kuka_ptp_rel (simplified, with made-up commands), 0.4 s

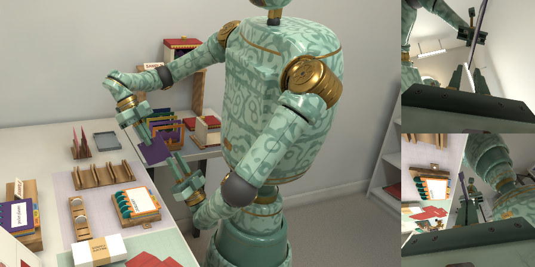R joints 52 31 -52 98 133 -120 -24, 385 -89 967, -41 44 -80, -82 -56 11, 2. L joints 44 10 -123 65 -60 -137 -149, 325 -4 944, 41 -44 80, 82 56 -11, 26. Torso joints 377. Base. Camera 628 980 1546, -33 -83 -44, -94 33 8

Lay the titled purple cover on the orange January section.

R: GRIP(0.0)
L: PTP_REL {A1 -0.01, A2 -0.03, A3 0.07, A4 -0.18, A5 -0.01, A6 0.04, A7 0.11}
L: GRIP(0.4)
